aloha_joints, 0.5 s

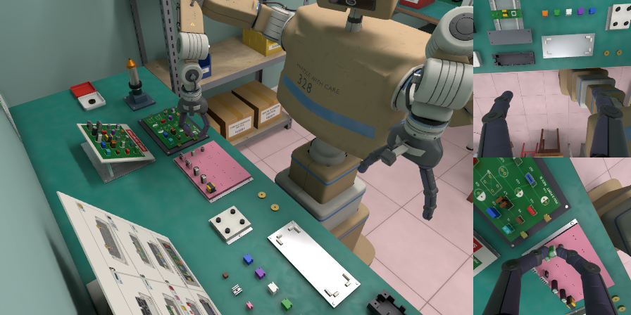R joints 118 34 -122 112 -66 12 21, 377 -265 75, 0 0 -100, -80 60 0, 8, tips 0 -12 146, 0 12 146. L joints 170 46 -133 123 -84 50 -120, 274 351 291, 0 0 -100, 0 -100 0, 126, tips 0 75 146, 0 -74 147. Torso joints 425. Base. Camera 785 528 787, -43 -59 -68, -81 59 0
[2.968, 0.805, -2.328, 2.152, -1.464, 0.871, -2.100, 1.00, 0.000, 0.075, 0.146, 0.000, -0.074, 0.147, 2.052, 0.600, -2.132, 1.955, -1.154, 0.215, 0.372, 0.06, 0.000, -0.012, 0.146, 0.000, 0.012, 0.146, 0.425, 0.000, 0.000, 0.000]

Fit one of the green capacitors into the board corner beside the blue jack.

[2.967, 0.805, -2.328, 2.153, -1.464, 0.871, -2.099, 1.00, 0.000, 0.075, 0.146, 0.000, -0.074, 0.147, 2.133, 0.749, -2.236, 2.050, -1.140, 0.201, -0.766, 0.00, 0.000, -0.004, 0.142, 0.000, 0.000, 0.141, 0.425, 0.000, 0.000, 0.000]
